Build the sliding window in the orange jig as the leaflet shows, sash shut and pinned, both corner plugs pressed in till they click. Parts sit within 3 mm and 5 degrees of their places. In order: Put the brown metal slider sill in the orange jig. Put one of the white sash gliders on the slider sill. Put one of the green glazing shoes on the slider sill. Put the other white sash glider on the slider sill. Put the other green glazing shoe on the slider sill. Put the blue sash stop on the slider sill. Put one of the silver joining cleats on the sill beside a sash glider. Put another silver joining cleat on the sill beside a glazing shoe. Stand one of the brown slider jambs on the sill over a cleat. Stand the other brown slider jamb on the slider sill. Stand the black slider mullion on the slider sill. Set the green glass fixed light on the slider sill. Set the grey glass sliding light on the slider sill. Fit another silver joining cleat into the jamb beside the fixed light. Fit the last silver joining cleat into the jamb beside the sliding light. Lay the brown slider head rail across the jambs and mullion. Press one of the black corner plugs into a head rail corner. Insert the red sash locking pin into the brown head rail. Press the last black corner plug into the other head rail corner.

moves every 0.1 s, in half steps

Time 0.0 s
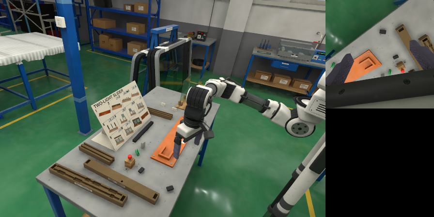C532 R531628379500600499426500433110e579593452

hold
B503501503
B512505511
B525510522
B537515533
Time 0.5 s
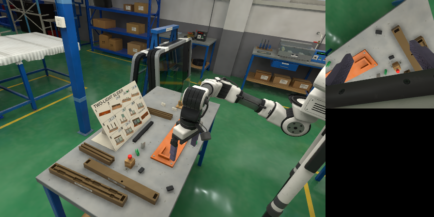C532 R527627376500600499428499431110e572593451

B547519542
B555523549
B560526554
B562527556
B561527556
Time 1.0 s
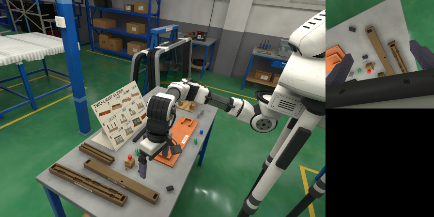C532 R498628355500600499442500418110e532593439

B557525553
B551522547
B543518539
B532513530
B520508519
